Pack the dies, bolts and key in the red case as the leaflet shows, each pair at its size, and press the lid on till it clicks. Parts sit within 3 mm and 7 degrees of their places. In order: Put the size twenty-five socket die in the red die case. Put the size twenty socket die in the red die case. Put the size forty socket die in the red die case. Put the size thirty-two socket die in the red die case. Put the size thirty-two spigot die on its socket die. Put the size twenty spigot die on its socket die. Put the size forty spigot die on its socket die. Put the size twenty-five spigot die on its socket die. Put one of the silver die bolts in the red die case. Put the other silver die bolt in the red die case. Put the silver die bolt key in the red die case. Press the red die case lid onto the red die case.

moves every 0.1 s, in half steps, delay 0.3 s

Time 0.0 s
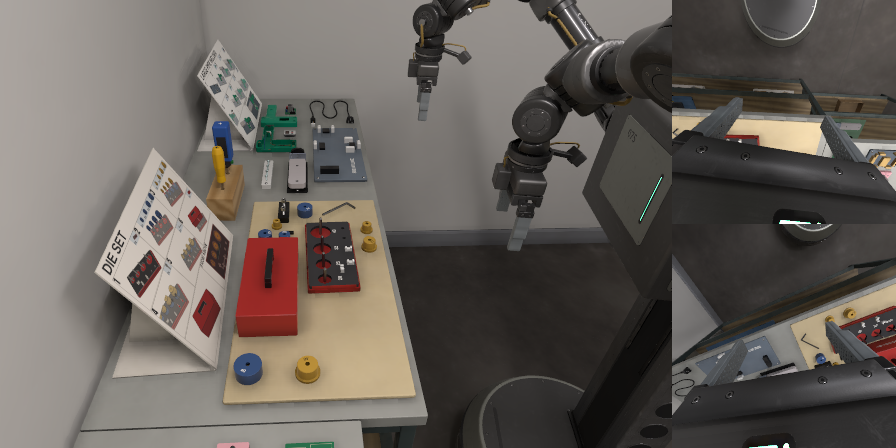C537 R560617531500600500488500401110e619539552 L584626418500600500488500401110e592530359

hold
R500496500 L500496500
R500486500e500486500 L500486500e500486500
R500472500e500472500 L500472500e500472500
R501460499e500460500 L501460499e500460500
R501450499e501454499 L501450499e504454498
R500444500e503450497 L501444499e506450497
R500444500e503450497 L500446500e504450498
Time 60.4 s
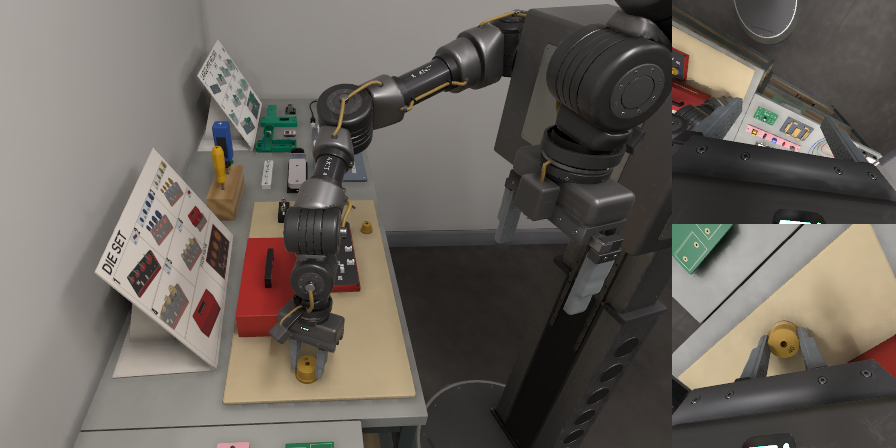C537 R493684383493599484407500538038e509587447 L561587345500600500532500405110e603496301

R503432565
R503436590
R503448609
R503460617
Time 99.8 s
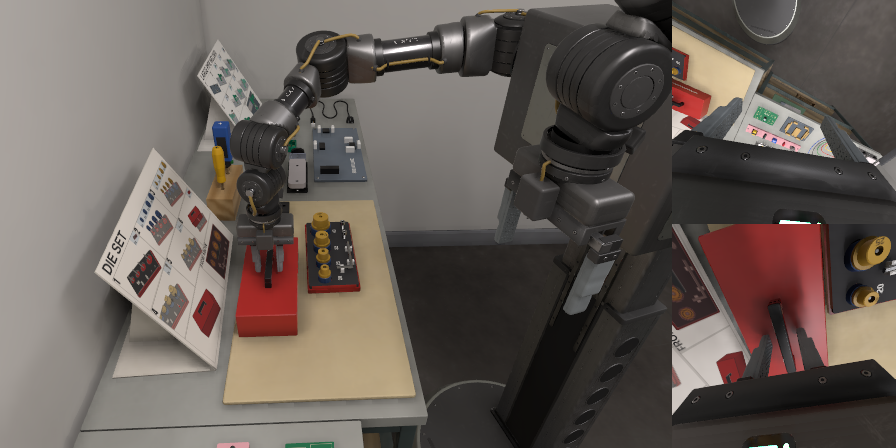C537 R470670436500600500600500506035e498575483 L561587345500600500532500405110e603496301

hold
R500498500500500500465
hold
hold
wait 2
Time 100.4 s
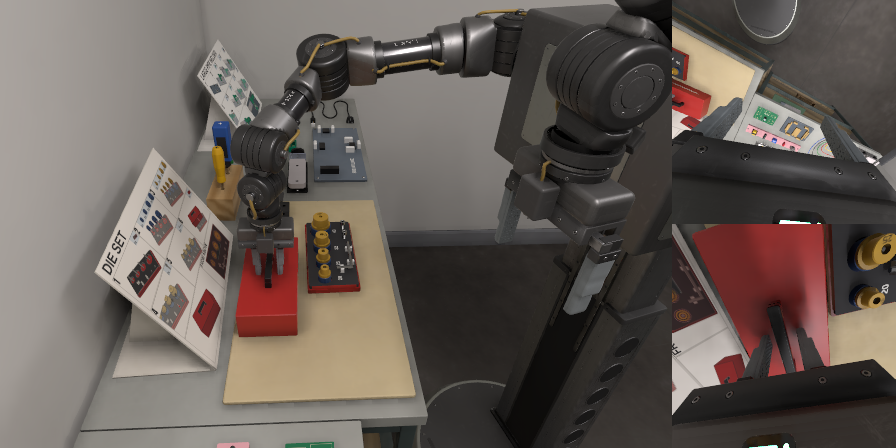C537 R470671436500600500600500506035e498575483 L561587345500600500532500405110e603496301

R500500500
R500492500e499488499
R500480500
R503458503
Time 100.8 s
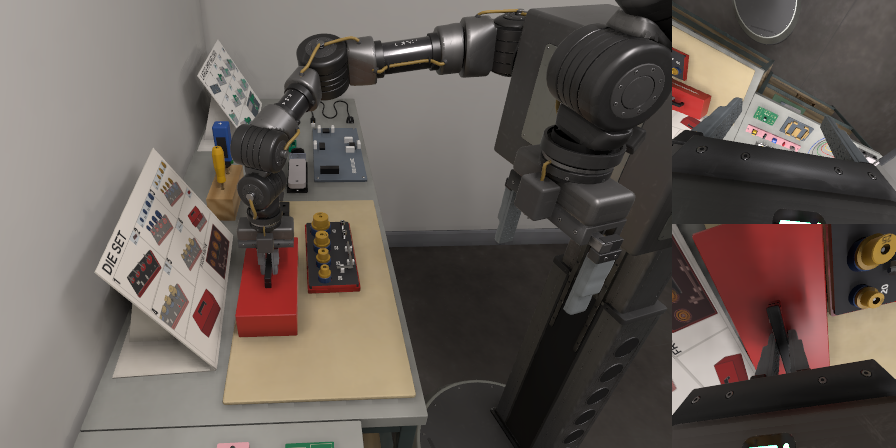C537 R470671436500600500600500506013e498575483 L561587345500600500532500405110e603496301

R509440508
R521424519500498500500
R537418534e501428555
R551426550500498500500e504430572
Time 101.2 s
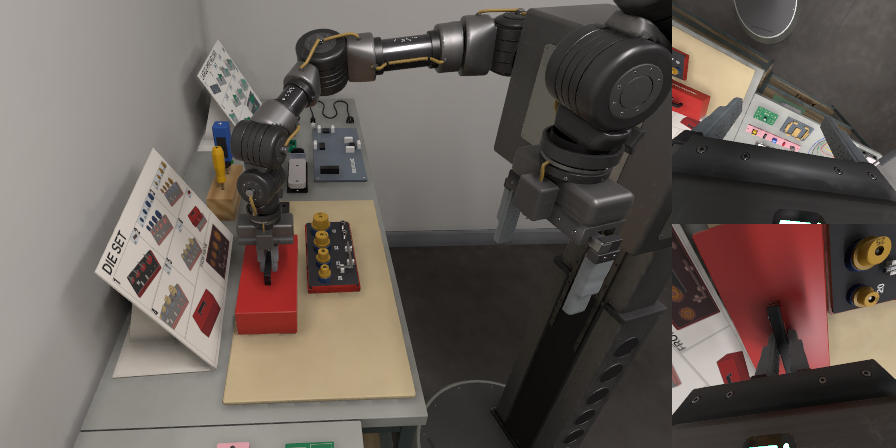C537 R471666436500600500600500506013e498570485 L560587345500600500532500405110e603496301

R565448563500498500500e510448580
R566470561e513462575
R559490554500498497500e512474560
R544500541e510486542
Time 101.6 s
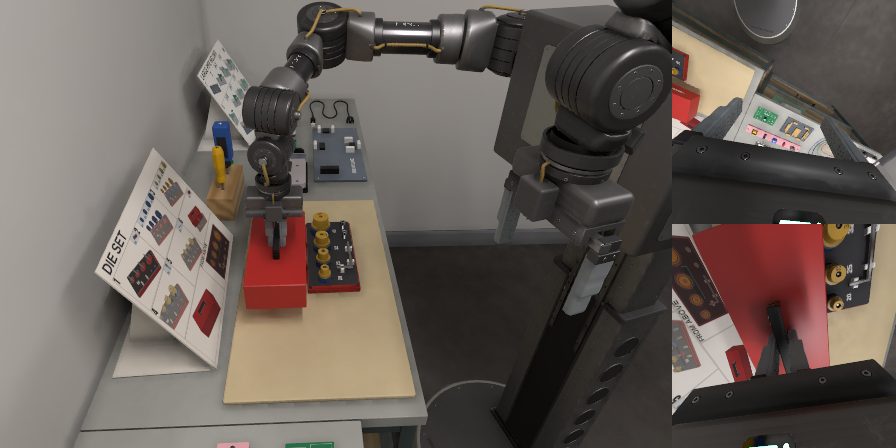C537 R478652443499600500600501507013e498558498 L561587345500600500532500405110e603496301

R526506524
R515506511
R506502503
hold
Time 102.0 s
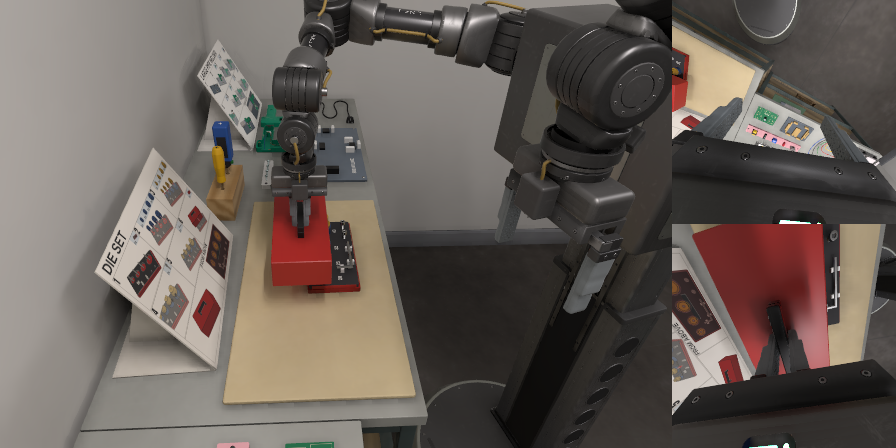C537 R488650453500600500600500508013e500555507 L561587345500600500532500405110e603496302

hold
R501498501
hold
hold
hold
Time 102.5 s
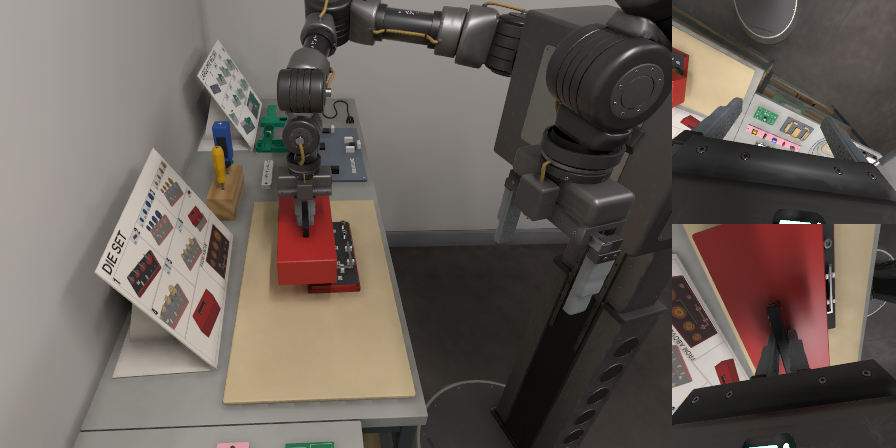C537 R489651454500600500600500508013e500556507 L561587345500600500532500405110e603496302

R509492508
R519490518
R534490534
R547494546
R553500552
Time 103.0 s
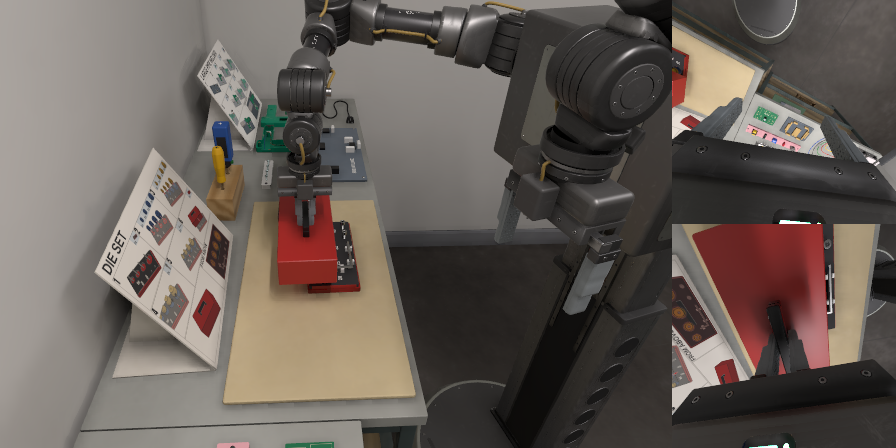C537 R490651455500600500600500508013e501555509 L561587345500600500532500405110e603496302

R550506549
R538514535
R525518523
R512526511e502512504
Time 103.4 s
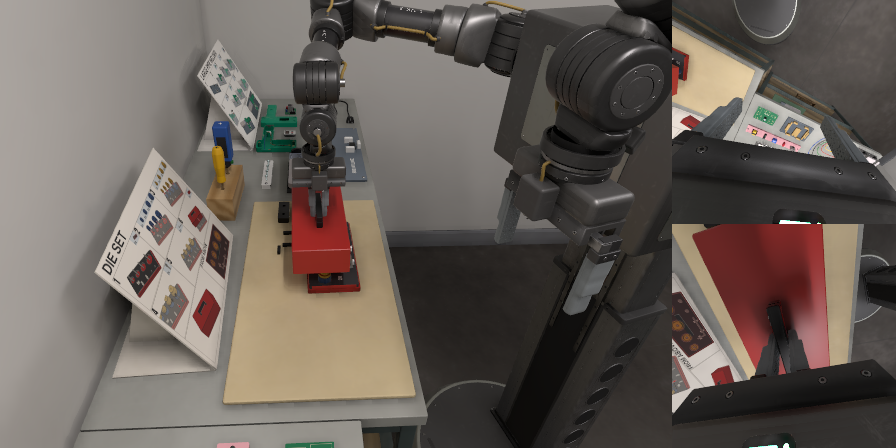C537 R499650463500600500600500508013e504556519 L561587345500600500532500405110e603496302

R504534504
R500538500
R500540500
R500536500
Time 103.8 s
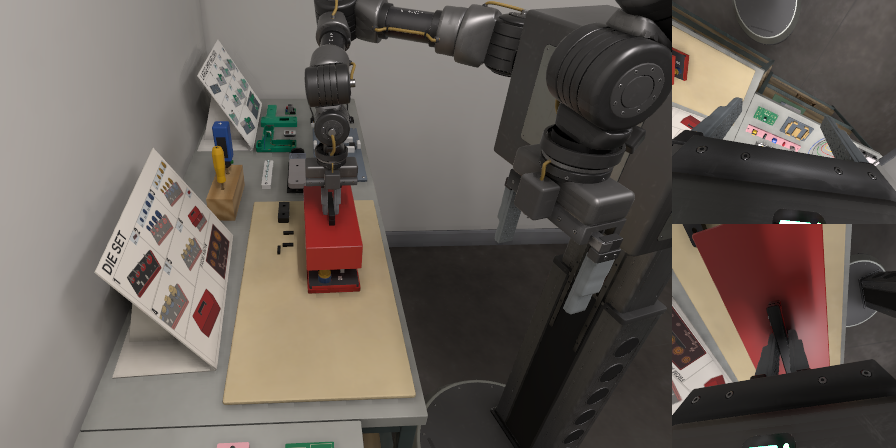C537 R503655468500600500600500508013e505559522 L561587345500600500532500405110e603496301

R500530500
R501522499
R503516500
R501512499
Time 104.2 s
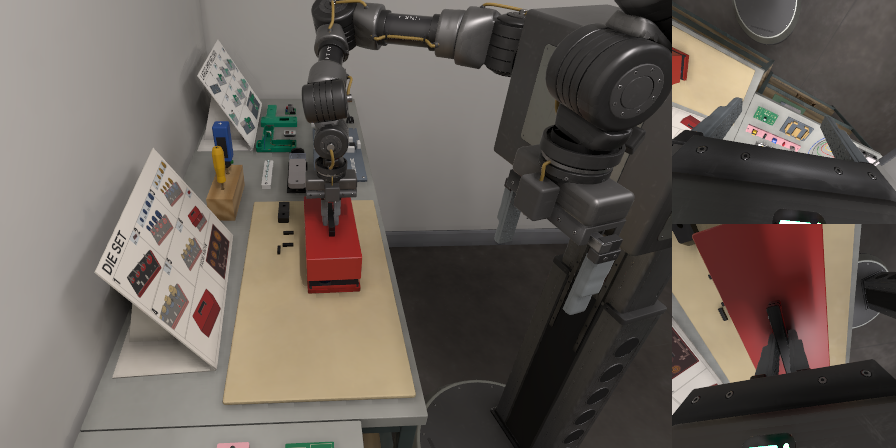C537 R503663468500600500600500508013e504564521 L561587345500600500532500405110e603496301

R500510500
R500510500
R500506500
R500502500
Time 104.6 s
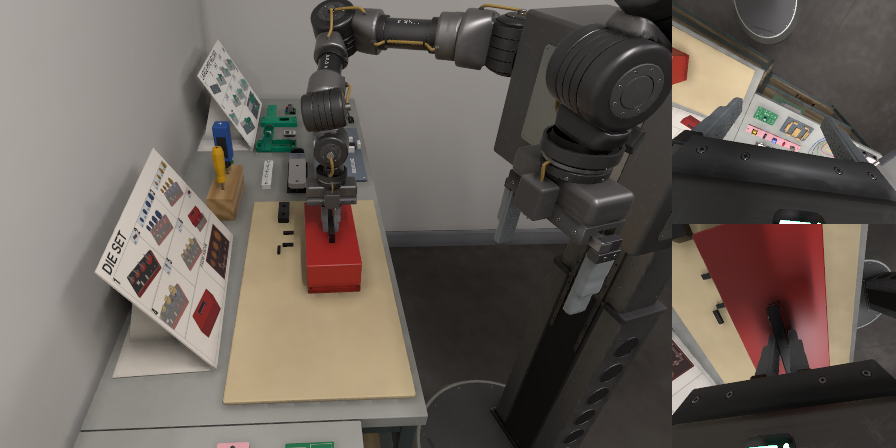C537 R503666468500600500600500508013e504567520 L561587345500600500532500405110e603496301

R500500500
hold
hold
R500508500
